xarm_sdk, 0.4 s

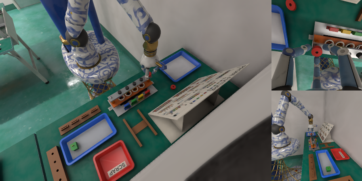R 392 236 122, -1 0 -100, -35 -94 1, 39, tips 0 -27 147, 24 14 147, -24 14 147. Base. Camera 746 -61 678, -46 26 -85, 56 82 -5
arm.set_servo_cartesian([391.9, 235.6, 122.5, 179.7, 0.5, -20.2])
arm.set_gripper_position(233)
arm.move_thumb(0.0, -27.4, 146.7)
arm.move_index(23.7, 13.7, 147.1)
arm.move_middle(-23.8, 13.9, 146.9)
base.move(0.0, 0.0, 0.0)

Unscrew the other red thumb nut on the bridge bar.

arm.set_servo_cartesian([391.9, 235.6, 122.5, 179.7, 0.5, -20.1])
arm.set_gripper_position(74)
arm.move_thumb(0.0, -17.9, 145.1)
arm.move_index(12.2, 6.9, 143.7)
arm.move_middle(-12.4, 7.2, 143.6)
base.move(0.2, 0.0, 0.0)
